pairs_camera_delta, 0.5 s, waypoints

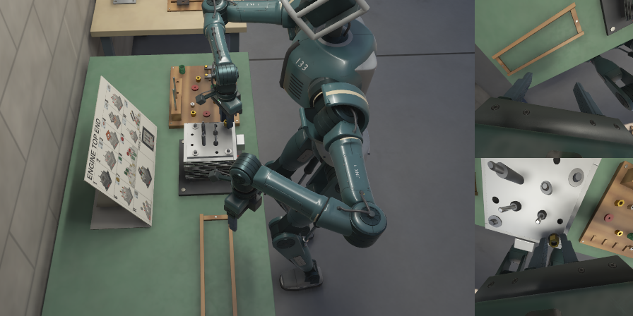R -35 -120 1666, -1 62 79, -57 -65 50, 26. L 17 154 1369, -1 61 79, 61 -62 49, 82. Base. Camera 1382, 1 -62 -79

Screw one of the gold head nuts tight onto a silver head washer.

R: position x=+0 y=+0 z=+0 rotation rx=+0.4 ry=-41.5 rz=-52.8 | L: position x=+0 y=+0 z=+0
